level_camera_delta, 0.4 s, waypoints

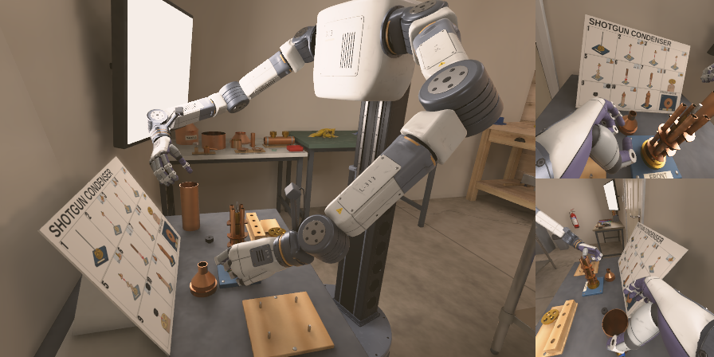R -262 278 873, 62 77 -16, -21 -3 -98, 83, tips 15 -2 124, 21 96 125, 4 96 125, -12 97 122, -27 95 107. L -55 369 553, -30 64 70, 92 0 40, 11, tips 18 -28 107, 18 -66 108, 6 -43 74, -10 -40 66, -21 -39 59. Base. Camera 464, 1 31 95, 100 -3 0

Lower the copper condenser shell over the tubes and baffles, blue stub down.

R486504512502508493501t500499500i500501501m500501500r500500500l499501499 L500500500500500500501t500500500i500500500m500500500r500500500l500500499 B500500500
